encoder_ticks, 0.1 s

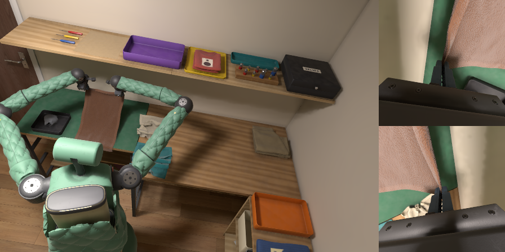R joints 129 46 -117 110 89 -79 -10, 794 -249 261, 42 -15 -89, 84 -30 45, 4. L joints 103 28 -85 93 82 -81 -44, 883 0 262, 42 -15 -89, -84 30 -45, 4. Torso joints 477. Base. Camera -694 -215 1547, 63 -27 -73, -24 -96 15
3517,2576,721,3301,3056,1151,1936,4,3219,2371,1078,3105,2985,1126,1547,4,477,0,0,2048

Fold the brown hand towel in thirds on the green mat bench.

3490,2571,715,3271,3056,1169,1915,1,3204,2349,1068,3064,2985,1131,1526,2,477,0,0,2048
